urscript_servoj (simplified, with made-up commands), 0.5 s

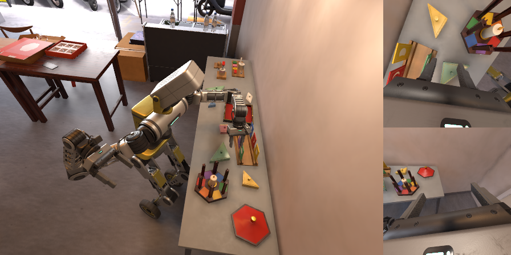R joints 117 129 -40 125 -56 91 -20, 179 -427 404, 90 8 -43, 26 -89 37, 110. L joints 84 41 -64 109 -92 97 16, 443 124 185, 18 -21 -96, -77 -64 0, 50. Torso joints 358. Base. Camera 575 -647 1071, -33 61 -72, 85 52 4
right: servoj([2.0428, 2.2494, -0.6896, 2.1851, -0.9747, 1.5929, -0.3406])
right: rq_move(0)
left: servoj([1.4613, 0.7204, -1.1108, 1.9065, -1.6075, 1.6960, 0.2823])
left: rq_move(138)
set_torso([0.358])
set_base([0.000, 0.000, 0.0000])

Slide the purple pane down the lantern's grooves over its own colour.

right: servoj([2.0426, 2.2492, -0.6885, 2.1855, -0.9744, 1.5932, -0.3399])
left: servoj([1.3106, 1.0227, -1.0095, 1.9525, -1.5188, 1.5494, -0.0763])
left: rq_move(166)
set_base([0.000, 0.000, 0.0002])
